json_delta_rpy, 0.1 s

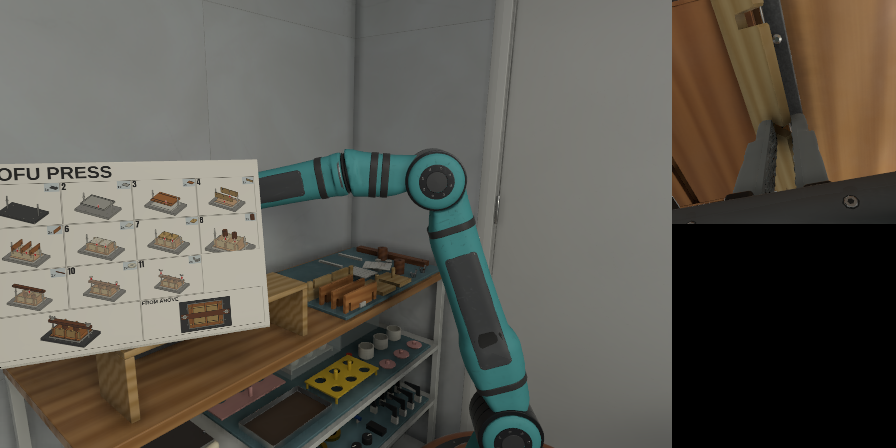R 602 498 86, -3 2 -100, -99 -16 3, 14. Base. Camera -340 890 489, 73 -65 -22, -67 -75 1

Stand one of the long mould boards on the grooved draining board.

{"arm": {"position": {"x": 2.5, "y": 0.3, "z": -0.5}, "rotation": {"roll": 0.1, "pitch": -0.5, "yaw": -0.1}, "grip": 0.00}}
